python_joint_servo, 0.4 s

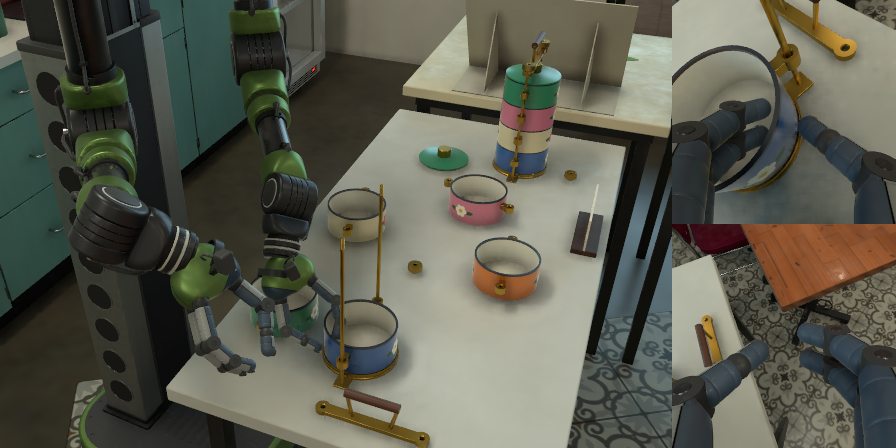R joints 47 -11 113 56 -89 48, 462 -420 214, 68 -19 -71, -27 -96 0, 22, tips 0 -20 145, 12 19 147, -12 19 147. L joints -51 5 71 27 -38 62, 443 -190 48, 71 -25 -66, -58 -73 -35, 21, tips 0 20 145, 12 -18 147, -12 -18 146. Torso joints 712. Base. Camera 845 -969 842, -37 75 -55, 90 44 0
right.servo_j([0.818, -0.195, 1.975, 0.981, -1.556, 0.833])
right.gripper.move(0.022)
right.move_thumb(0.000, -0.020, 0.145)
right.move_index(0.012, 0.019, 0.147)
right.move_middle(-0.012, 0.019, 0.147)
left.servo_j([-0.892, 0.081, 1.232, 0.478, -0.662, 1.083])
left.gripper.move(0.021)
left.move_thumb(0.000, 0.020, 0.145)
left.move_index(0.012, -0.018, 0.147)
left.move_middle(-0.012, -0.018, 0.146)
torso.move(0.712)
base.move(0.000, 0.000, 0.000)

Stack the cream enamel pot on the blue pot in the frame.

left.servo_j([-0.889, 0.065, 1.288, 0.457, -0.699, 1.109])
left.gripper.move(0.022)
left.move_thumb(0.000, 0.021, 0.145)
left.move_index(0.012, -0.019, 0.147)
left.move_middle(-0.012, -0.019, 0.146)
